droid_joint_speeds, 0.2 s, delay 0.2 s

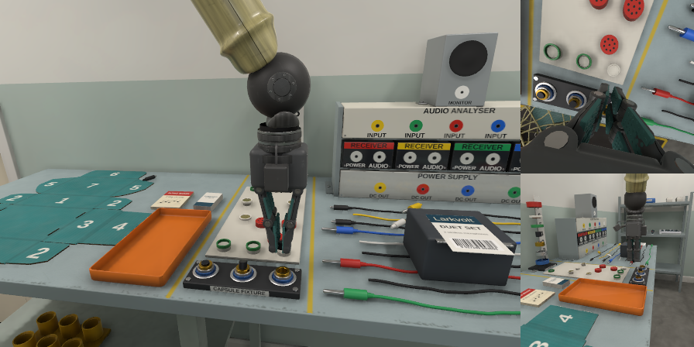R joints 134 9 -50 126 -116 31 103, 415 -603 66, -1 -1 -100, -46 -89 1, 7. Torso joints 615. Base. Camera 5 -450 316, 91 -27 -31, -29 -96 -3

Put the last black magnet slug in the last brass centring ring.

[0.06, 0.09, 0.01, 0.11, 0.11, -0.14, -0.20, 0.93, 0.000, 0.000, 0.000, 0.00]
